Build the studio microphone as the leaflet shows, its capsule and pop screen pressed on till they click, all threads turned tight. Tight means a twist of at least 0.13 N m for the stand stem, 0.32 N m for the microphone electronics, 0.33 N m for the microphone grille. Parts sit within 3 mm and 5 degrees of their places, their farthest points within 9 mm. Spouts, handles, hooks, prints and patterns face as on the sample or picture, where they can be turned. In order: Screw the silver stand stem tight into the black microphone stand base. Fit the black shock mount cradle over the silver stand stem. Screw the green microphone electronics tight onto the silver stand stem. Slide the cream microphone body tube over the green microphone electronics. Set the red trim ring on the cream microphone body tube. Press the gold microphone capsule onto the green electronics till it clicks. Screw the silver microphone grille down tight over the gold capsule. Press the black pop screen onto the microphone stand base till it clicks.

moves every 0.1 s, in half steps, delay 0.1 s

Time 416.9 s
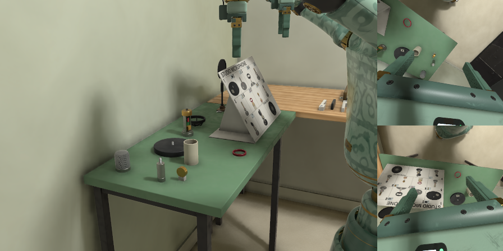C519 R582533572500600500488500401110e614508629 L532535494501600501488501401110e566497432

hold
B501499500
B503498499
R500500500 L500500500 B506496497
B509494496
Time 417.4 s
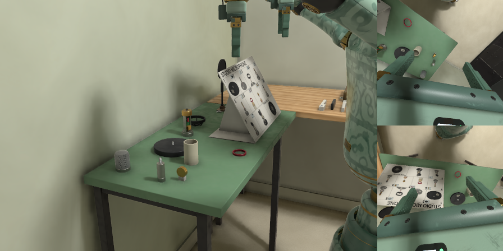C519 R582532573500600500488500401110e613508629 L531535495501600501488501401110e565497433

B511492495
B514490494
B516488493
B519486493
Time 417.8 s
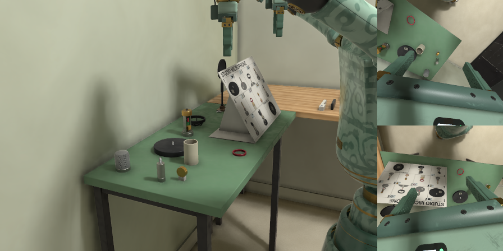C519 R578532579500600500486500401110e611508634 L526535501501600501486501401110e559497438

B521485492
B522484491
B523483490
L503498500 B524482490
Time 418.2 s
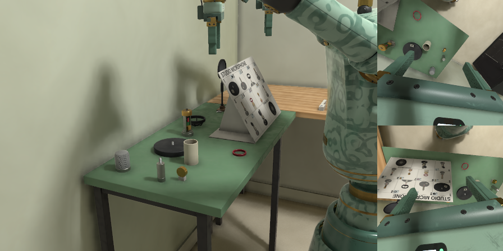C519 R572533589500600500484500401110e606508643 L517536513501600501484501401110e550497448

B525481489
B526481489
B526482489
B525482490
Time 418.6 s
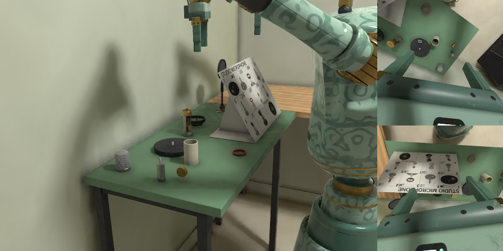C519 R564533602500600500481500402110e601508654 L508535527501600501480501402110e538497462

B525482490
B524482490
B523483490
B521484491
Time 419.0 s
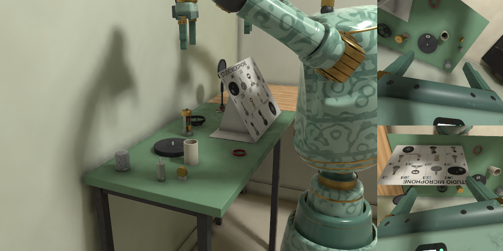C519 R558533614500600500478500403110e596508665 L499535541501600501477501403110e527497475

B519486492
B518488493
B516489494
B513491495
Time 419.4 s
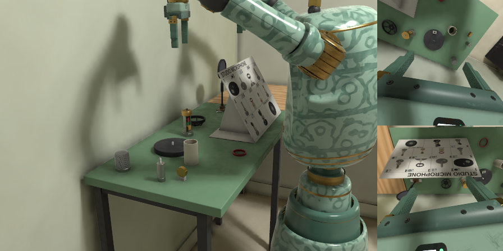C519 R553533623500600500475500403110e592508674 L492535552501600501475501403110e519497485

B510493496
B507495496
B504497498
hold
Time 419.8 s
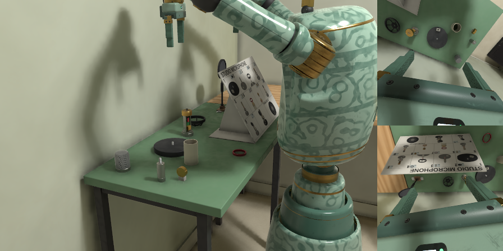C519 R551533628500600500474500403110e590508679 L489535558501600501474501404110e514497491

hold
hold
hold
hold
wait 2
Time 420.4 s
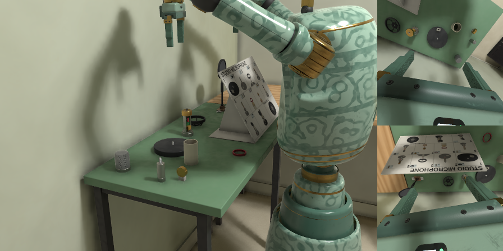C519 R551533628500600500474500403110e590508679 L489535558501600501474501404110e514497492

L499532493
L498568486500500500460
L494588476500506500460
L491592467500510500471
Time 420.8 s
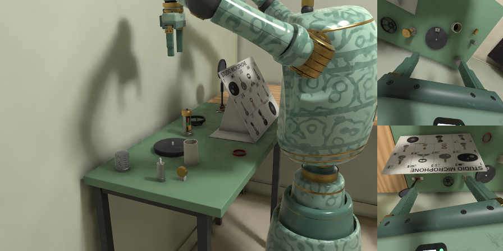C519 R551533628500600500474500403110e590508679 L489545555501600500473501404074e512501489

L490588454500514500500
L486580442500518500500
L481572430500518500500
L478566424500518500500
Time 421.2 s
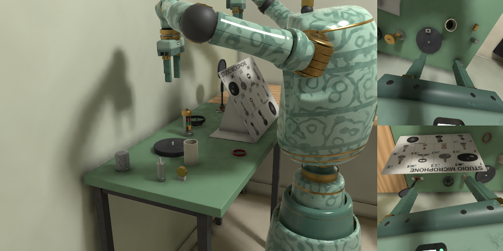C519 R551533628500600500474500403110e590508679 L486565544501600500462501407061e507514478

L480566426500520500500
L484570430500520500500
L486574433499518501500
L485578434499518501500e519564447
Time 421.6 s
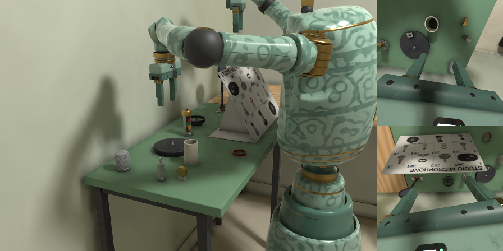C519 R551533628500600500474500403110e590508679 L481580528501600500449501414061e509527463

L485578434500518500500
L486576433500516500500
L486572433
L486568433
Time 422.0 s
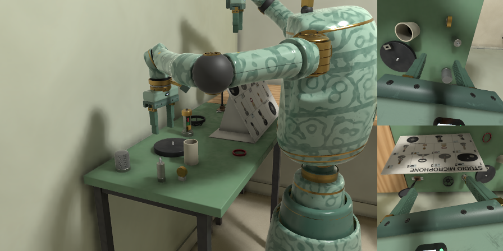C519 R551533628500600500474500403110e590508679 L478598513500600500439500421061e514540452

L488556443
L490542457499502501500
L494522476
hold
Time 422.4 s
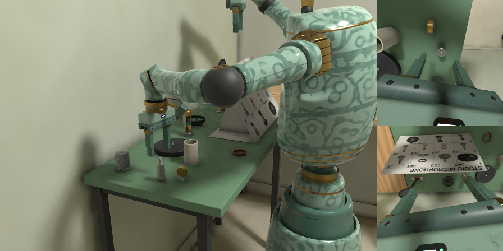C519 R551533628500600500474500403110e590508679 L475609502500600500438500422061e519546446

hold
L503498500
L503502500
L503516497
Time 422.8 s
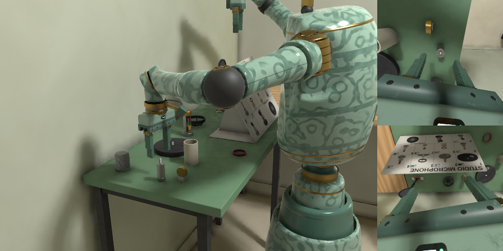C519 R551533628500600500474500403110e590508679 L475609502500600500438499422061e519546445

L506534497503500500500
L506546497
L501552499
L501548501
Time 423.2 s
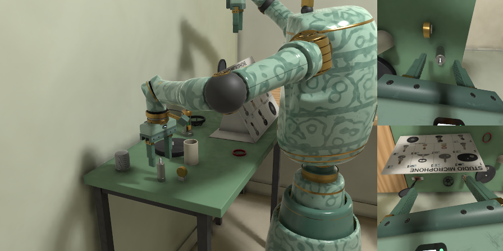C519 R551533628500600500474500403110e590508679 L476618501500600501438500422061e520549445

L501538501
L500524500
L501514501500500500500
L500506500
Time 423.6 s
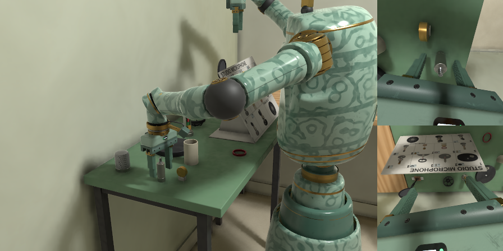C519 R551533628500600500474500403110e590508679 L476625501500600500438500422061e520553446

hold
hold
L503498500500500500460
L503498500500500500460
L500498500500500500468
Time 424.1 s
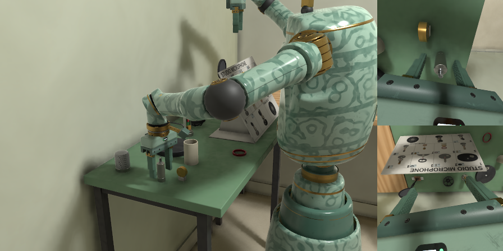C519 R551533628500600500474500403110e590508679 L476626501500600500438500422049e520553446

hold
hold
hold
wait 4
L503466500500496500500
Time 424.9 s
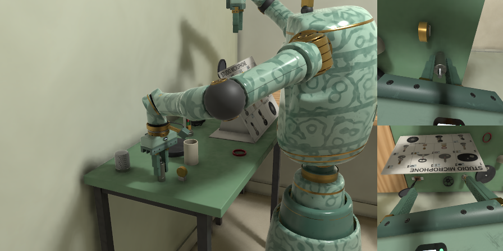C519 R551533628500600500474500403110e590508679 L476626501500600500438500422023e520553446

L503438506500492500500
L502434534500486500500
L502444567500478500500
L503464591500474500500
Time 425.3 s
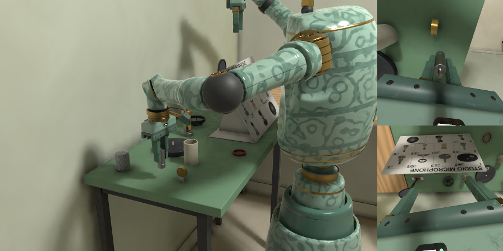C519 R551532627500600500474500403110e590508679 L476614506500600501445500416023e519549447

L504482601500474500500
L504490603500474500500
L504492606500472500500
L504492606500472500500
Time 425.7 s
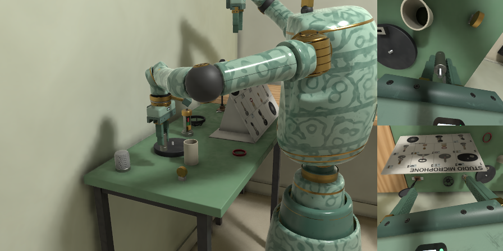C519 R551533628500600500474500403110e590508679 L477611529500600500463500407023e509547462

L504492603501474501500
L504494603503474500500
L504500601503474500500
L503508582501478501500
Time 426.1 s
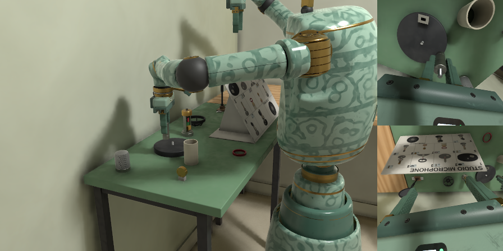C519 R551533628500600500474500403110e590508679 L477610552501600500483500401023e503546483

L502512561501484501500
L500508533501492501500
L501502510
hold
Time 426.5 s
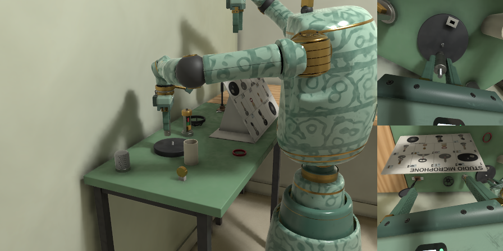C519 R551533628500600500474500403110e590508679 L478612563500600500493500400023e503547496

hold
L513504496
L523508495500500503500
L523512495
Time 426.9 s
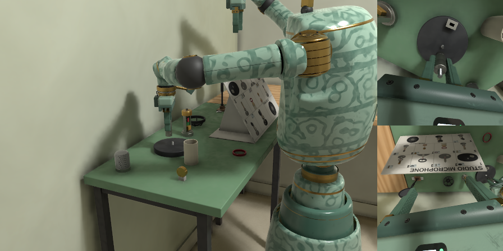C519 R551533628500600500474500403110e590508679 L480613563499600500493500400023e503547495

L519516496
L510516496
L503512497
L500508500
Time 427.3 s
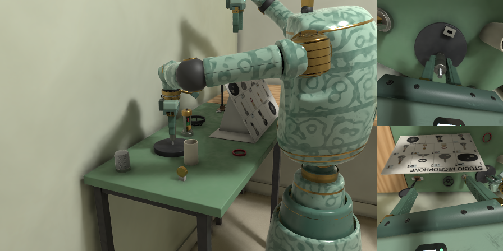C519 R551533628500600500474500403110e590508679 L482616562499600500493500400023e503549494

L501508501
L501508501
L501506499
L501506499
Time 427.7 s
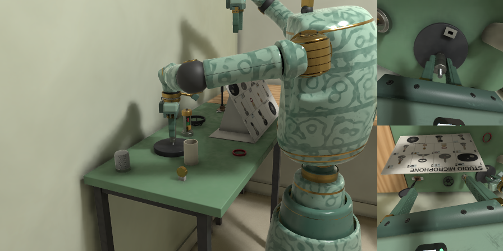C519 R551533628500600500474500403110e590508679 L483618562499600500493500400023e503550494

L501510499
hold
L500510500500500500500
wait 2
L501506499
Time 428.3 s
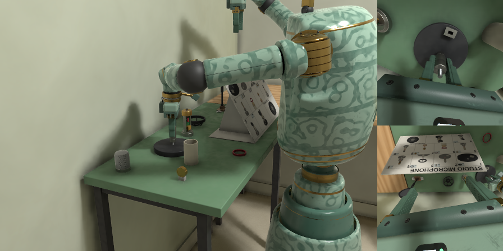C519 R551533628500600500474500403110e590508679 L483618562498600500493500400023e503550494

L503502497
L503500497
hold
L500498497
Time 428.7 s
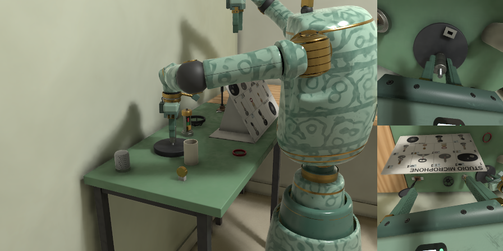C519 R551533628500600500474500403110e590508679 L483618562498600500493500400023e503550494

hold
L499498499
L499500501
hold
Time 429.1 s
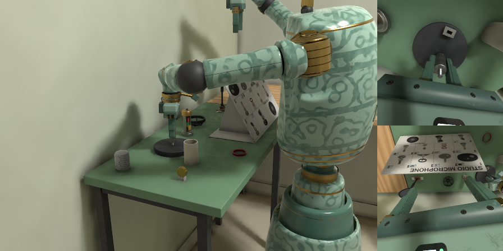C519 R551533628500600500474500403110e590508679 L482618562498600500493500400023e503550493

L500498503
hold
L500498503
L503498503
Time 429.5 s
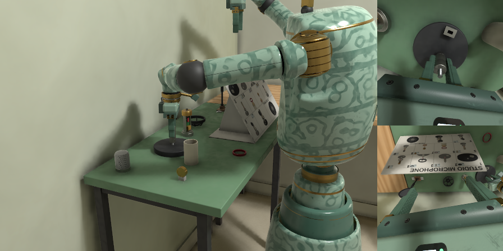C519 R551533628500600500474500403110e590508679 L482618562498600500493500400023e503550494

hold
L503498503
L504498502
hold
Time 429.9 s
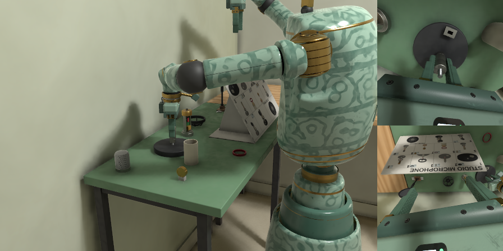C519 R551533628500600500474500403110e590508679 L482618562498600500493500400023e503550494

L504498499
L503504500
L500510500
L500510500
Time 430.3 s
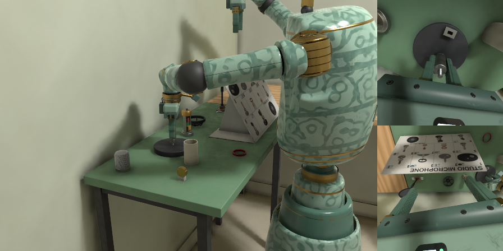C519 R551533628500600500474500403110e590508679 L482619562498600500493500400023e503550494

L501502501
hold
hold
L501500501499544501500
L501500499499588501500
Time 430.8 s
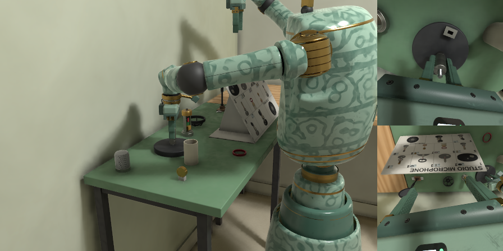C519 R551533628500600500474500403110e590508679 L482620562498600500493500400023e503551494

L501500499499602501500
L501500499497604503500
L500500497496604504500
L500500497496604504500
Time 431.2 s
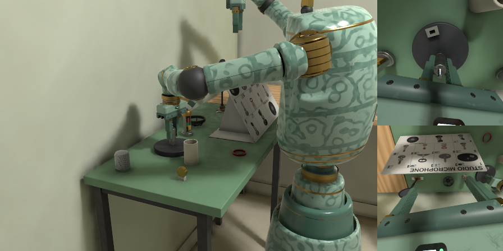C519 R551533628500600500474500403110e590508679 L482620562499600501429500429023e504554493

L500500497496604504500
L499500496494604505500
L497500497496606507500
L497500497496606507500
